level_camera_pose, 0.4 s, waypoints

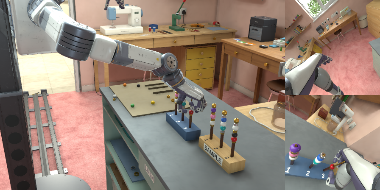R 179 494 1049, 1 100 0, 100 -1 6, 15, tips 17 26 107, 17 68 108, 7 44 74, -10 41 66, -22 39 59. L -163 206 1893, 0 100 0, -79 0 -61, 96, tips 15 12 123, 21 -106 124, 4 -106 125, -13 -107 122, -28 -104 102. Base. Camera 591, 0 37 93, 100 0 0
R545624512501600500600499506015t500500500i500500500m500500500r500500500l500500500 L459552723500600500421500439096t500500500i500500500m500500500r500500500l500500500 B500500500

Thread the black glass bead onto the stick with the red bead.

R544604513501600500600499506015m500500499
